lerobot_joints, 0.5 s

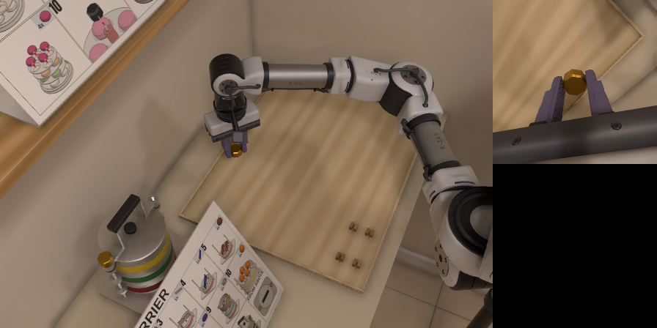R joints 59 97 -80 92 -83 100 -107, 765 -115 1052, 0 -1 -100, 61 79 -1, 28. Torso joints 685. Base. Camera 338 536 1954, 33 -54 -78, -88 -47 -5
{"j1.pos": 58.7, "j2.pos": 96.6, "j3.pos": -80.3, "j4.pos": 92.3, "j5.pos": -83.1, "j6.pos": 99.8, "j7.pos": -107.4, "grip.pos": 25, "t1.pos": 685.2, "forward.pos": 0.0, "left.pos": 0.0, "turn_left.pos": 0.0}

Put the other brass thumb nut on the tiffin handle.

{"j1.pos": 37.4, "j2.pos": 102.0, "j3.pos": -82.6, "j4.pos": 75.1, "j5.pos": -80.3, "j6.pos": 100.1, "j7.pos": -123.8, "grip.pos": 0, "t1.pos": 683.9, "forward.pos": 0.0, "left.pos": 0.0, "turn_left.pos": 0.0}
